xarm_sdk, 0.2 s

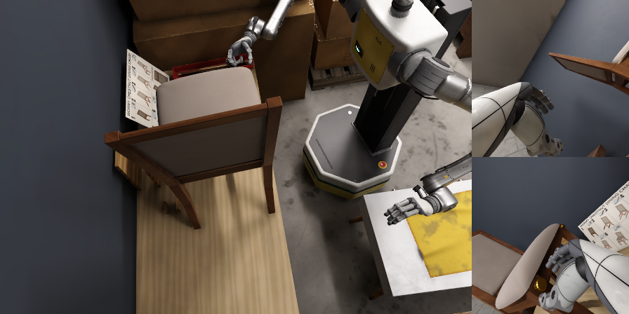R 561 -247 399, 15 99 -1, 99 -15 -1, 50, tips 13 18 134, 26 84 135, 7 84 136, -11 44 71. L 313 577 346, 96 12 -27, -28 12 -95, 59, tips 12 -13 134, 25 -89 135, 6 -89 135, -11 -89 131. Base. Camera 825 748 1598, -6 -44 -90, -93 34 -10
right.set_servo_cartesian([560.5, -247.3, 398.6, -142.3, -88.9, 43.4])
right.set_gripper_position(409)
right.move_thumb(13.2, 17.7, 134.1)
right.move_index(25.8, 83.7, 135.5)
right.move_middle(6.5, 83.9, 135.6)
right.move_ring(-10.9, 43.8, 71.0)
left.set_servo_cartesian([313.2, 577.2, 345.5, -105.7, 8.7, -85.1])
left.set_gripper_position(487)
left.move_thumb(12.4, -13.2, 134.2)
left.move_index(24.9, -88.9, 135.5)
left.move_middle(6.4, -88.7, 135.4)
left.move_ring(-11.3, -89.5, 131.5)
base.move(0.0, 0.0, 0.0)

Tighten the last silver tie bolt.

right.set_servo_cartesian([560.6, -246.1, 398.3, 89.2, -62.1, 171.2])
right.set_gripper_position(408)
right.move_thumb(13.6, 18.0, 134.1)
right.move_index(25.8, 83.9, 135.5)
right.move_middle(6.5, 84.2, 135.6)
right.move_ring(-10.9, 43.9, 70.7)
left.set_servo_cartesian([313.6, 577.2, 345.2, -105.7, 8.7, -85.0])
left.set_gripper_position(489)
left.move_thumb(12.8, -12.9, 134.4)
left.move_index(24.9, -89.1, 135.5)
left.move_middle(6.3, -88.5, 135.4)
left.move_ring(-11.3, -89.6, 130.9)
